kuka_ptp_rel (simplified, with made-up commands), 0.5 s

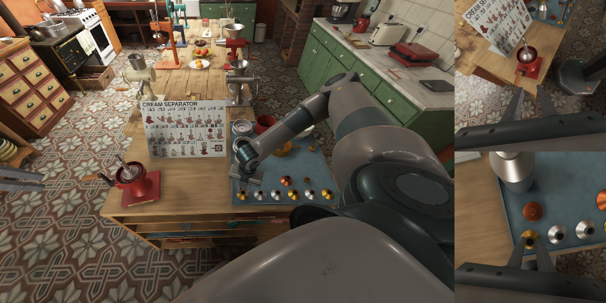R joints 76 55 -123 127 -127 62 -46, 385 -292 877, 0 0 -100, -77 -64 0, 27. L joints 101 56 -113 88 -55 61 114, 649 315 1131, 4 -50 -87, -100 -8 0, 36. Torso joints 880. Base. Head -32 50. Camera 121 -40 1600, 54 -34 -77, -53 -85 0

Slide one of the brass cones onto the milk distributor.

R: PTP_REL {A1 9.19, A2 -7.15, A3 4.67, A4 1.64, A5 13.11, A6 5.75, A7 2.52}
R: GRIP(0.0)
L: PTP_REL {A1 0.03, A2 -0.06, A3 0.03, A4 -0.13, A5 0.07, A6 0.11, A7 -0.04}
SET_torso({t1 -0.9})
